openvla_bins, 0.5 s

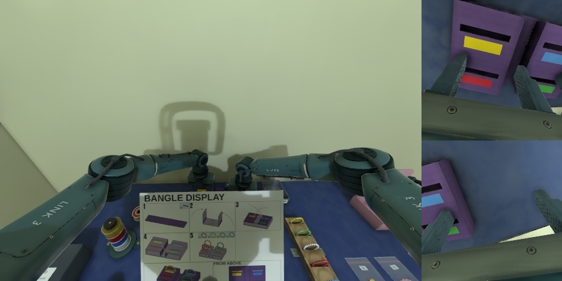R 127 276 639, -3 85 52, 97 14 -18, 109. L -35 251 667, 6 87 49, 98 5 -22, 64. Base. Camera 603, 0 -86 -51

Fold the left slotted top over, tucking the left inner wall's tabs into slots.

128 128 128 128 128 128 255 127 128 128 128 128 129 148 128 128 128
